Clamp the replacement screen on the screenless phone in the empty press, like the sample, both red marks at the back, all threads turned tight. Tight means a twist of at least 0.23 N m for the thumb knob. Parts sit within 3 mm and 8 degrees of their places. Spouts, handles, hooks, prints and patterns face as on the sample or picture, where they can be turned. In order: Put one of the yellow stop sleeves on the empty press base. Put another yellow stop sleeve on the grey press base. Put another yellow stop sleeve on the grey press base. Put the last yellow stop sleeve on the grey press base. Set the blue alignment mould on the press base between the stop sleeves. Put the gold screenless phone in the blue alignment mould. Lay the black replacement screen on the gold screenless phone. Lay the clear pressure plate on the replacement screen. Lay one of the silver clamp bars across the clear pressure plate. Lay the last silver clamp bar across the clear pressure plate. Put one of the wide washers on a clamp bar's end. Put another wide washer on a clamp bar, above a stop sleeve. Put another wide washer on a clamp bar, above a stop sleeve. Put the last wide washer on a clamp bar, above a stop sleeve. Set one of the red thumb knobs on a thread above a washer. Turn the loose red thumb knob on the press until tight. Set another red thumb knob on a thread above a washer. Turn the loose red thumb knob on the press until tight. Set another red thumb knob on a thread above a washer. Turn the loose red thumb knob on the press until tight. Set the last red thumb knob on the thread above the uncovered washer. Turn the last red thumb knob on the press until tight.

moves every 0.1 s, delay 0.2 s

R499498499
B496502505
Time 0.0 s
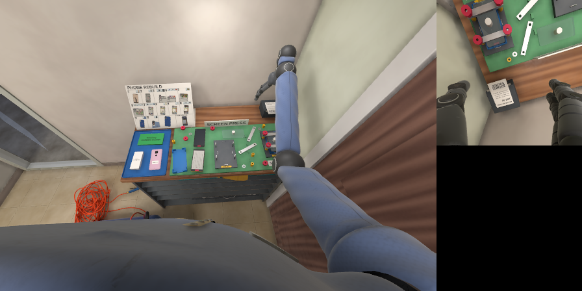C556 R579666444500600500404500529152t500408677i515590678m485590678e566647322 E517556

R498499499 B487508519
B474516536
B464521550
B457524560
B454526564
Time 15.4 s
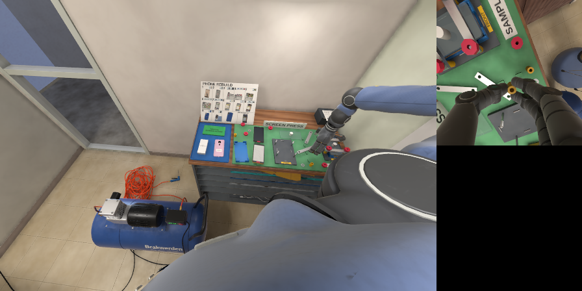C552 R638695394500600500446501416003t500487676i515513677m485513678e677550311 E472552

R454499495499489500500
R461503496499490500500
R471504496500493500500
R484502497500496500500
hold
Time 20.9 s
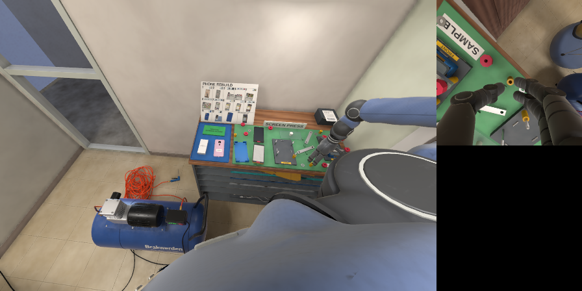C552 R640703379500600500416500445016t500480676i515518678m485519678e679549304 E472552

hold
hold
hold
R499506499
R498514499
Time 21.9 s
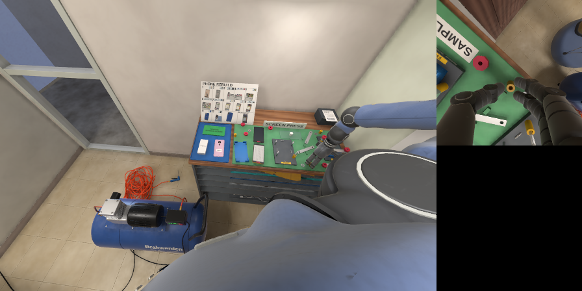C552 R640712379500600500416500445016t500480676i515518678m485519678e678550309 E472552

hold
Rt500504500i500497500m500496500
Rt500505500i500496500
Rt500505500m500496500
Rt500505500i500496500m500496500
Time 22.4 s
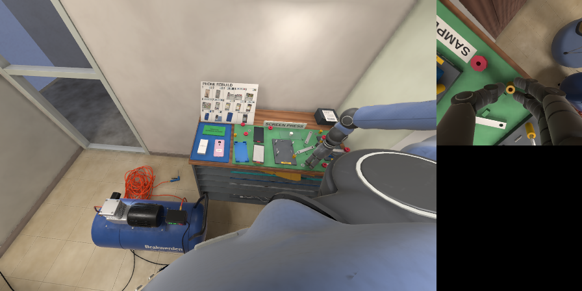C552 R640712379500600500416500445011t500483676i515516678m485517678e678550310 E472552

Rt500502500i500496500m500495500
Rt500499500i500496500m500501500
Ri500495500m500501500
Ri500495500
Ri500494500
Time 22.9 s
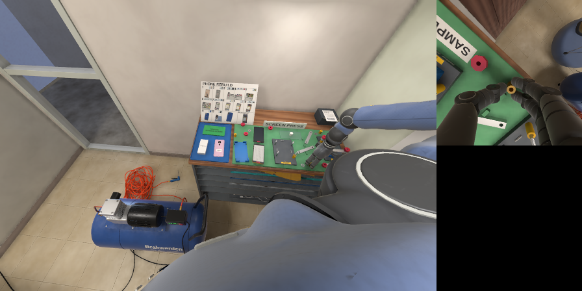C552 R640712379500600500416500445008t500484677i515512678m485515678e678550309 E472552

Rt500505498i500497498m500497499
Rt500508497i500495497m500494498
Rt500511496i500493496m500492497
Rt500507497i500495497m500495498
Ri500496498
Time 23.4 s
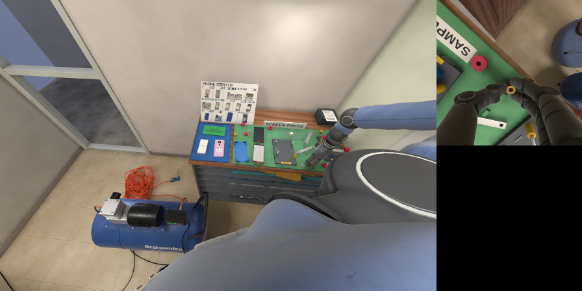C552 R640712379500600500416500445004t500485676i515510678m485514678e678550309 E472552

hold
Rt500506498
hold
hold
R500494499
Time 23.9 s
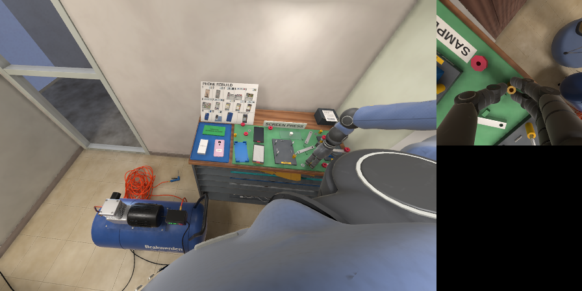C552 R640712379500600500416500445004t500485676i515511678m485514678e678550309 E472552

R499488499
R498481499500501500500e503501492
R496476499500502500500
R492472501
R488470503500502500500
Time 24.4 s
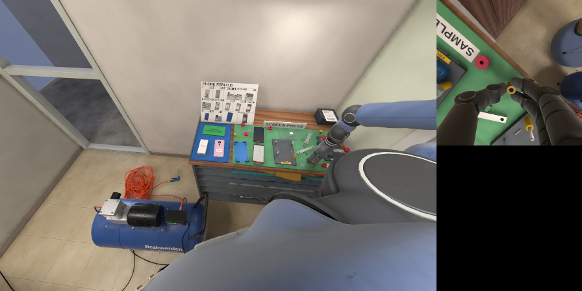C552 R639706379500600500416500446004t500485676i515511678m485514678e679550305 E472552

R477471507500503500500t500508497i500494498m500495498
R467475510500503500500i500493498m500494498
R456484513499503500500t500509496i500493497
R450493516499503500500
R447497518500504499500t500507497i500494497m500495498e485514540
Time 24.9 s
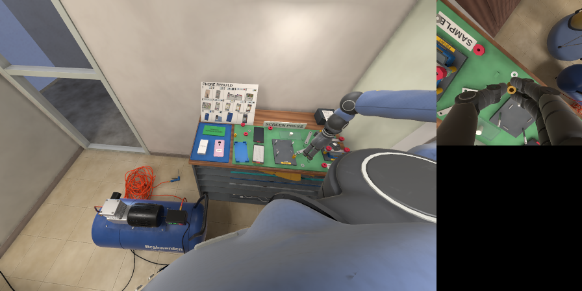C552 R625693384500600500413500451004t500486676i515511678m485514678e678550308 E472552

R446499517500504500500t500505498i500495498m500496498
R446499516500503500500
R449499515500503500500
R456502512500503500500
R467504509500503501500
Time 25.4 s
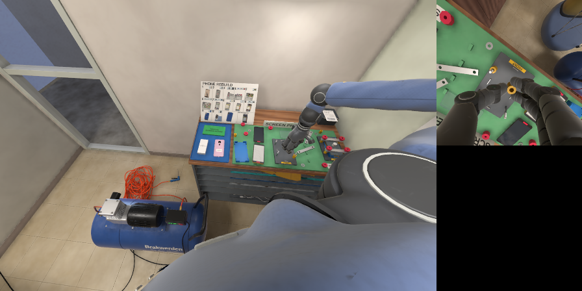C552 R598692393501600500410501456004t500486676i515511678m485514677e669556330 E472552

R481503504
hold
hold
hold
R503500497
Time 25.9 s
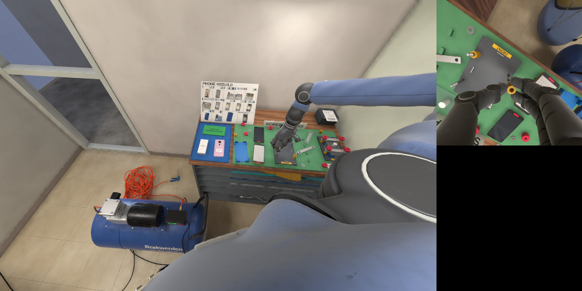C552 R589694396500600500409500459004t500486676i515511678m485514677e665558337 E472552

R506502495
R505503496
R502503497
R500502498
R499502499
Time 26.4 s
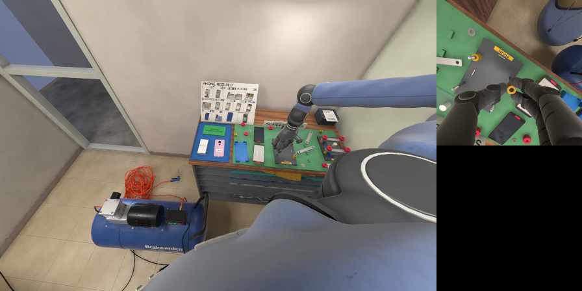C552 R591696395500600500409500459004t500486676i515511678m485514677e665558336 E472552

R499502499
R500503498
R500501498
hold
hold
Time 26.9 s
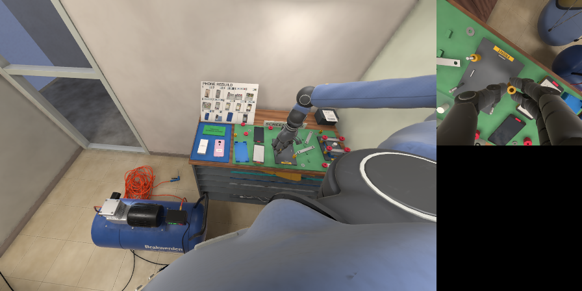C552 R591698395500600500409500459004t500486676i515511678m485514677e665558336 E472552

hold
R499509498500500499500
R499520498
R499523499
R500519499
R500512498t500507497m500495498
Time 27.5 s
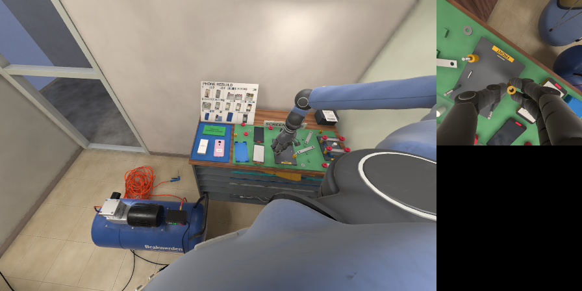C552 R591703395501600500409500459004t500486676i515511678m485514677e663560339 E472552

R500505498i500494498m500494498
R500501498t500504498i500497498m500497499
Rt500498500i500503500m500502500
Rt500494501i500507501m500505501
Rt500494501i500508501
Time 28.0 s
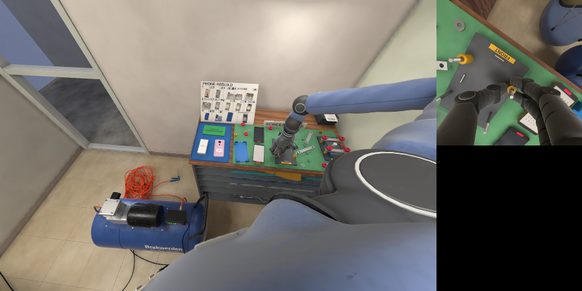C552 R591709395500600500409500459004t500486676i515511678m485514677e662561341 E472552

Ri500507500m500504500
Ri500503500m500502500
hold
Ri500499500
hold
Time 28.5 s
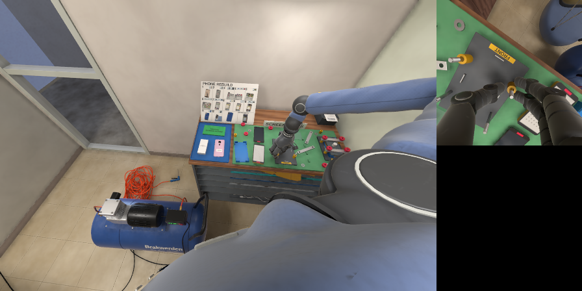C552 R591709395500600500409500459017t500479677i515519678m485519678e662561341 E472552

hold
R499493499
R499486499
R497479500
R493475502500501500500
R485473508
R477474515500502500500
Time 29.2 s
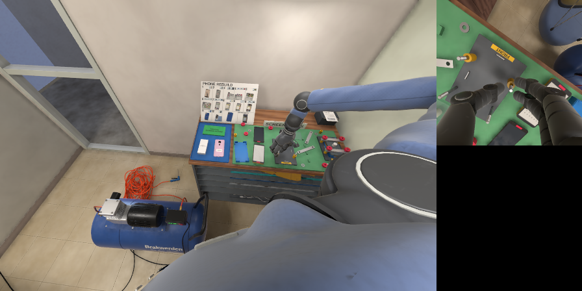C552 R590701395500600500409500459017t500479677i515519678m485519678e663560339 E472552

R467481521e482502527
R460489526500502500500
R455493530
R454497529500502500500
R457498528500502500500
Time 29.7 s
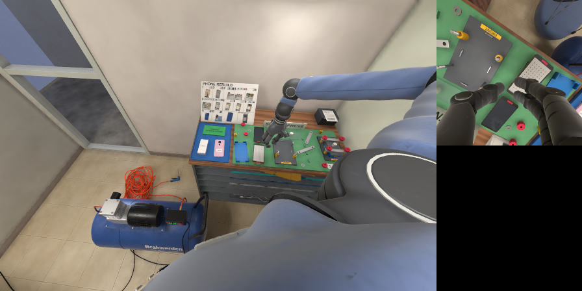C552 R572693407500600500408500462017t500479677i515519678m485519678e653562352 E472552

R457498527500502500500
R456498528e463506534
R456498528501502500500e461505533
R457498529e460506531
R457500528501502500500e459508529
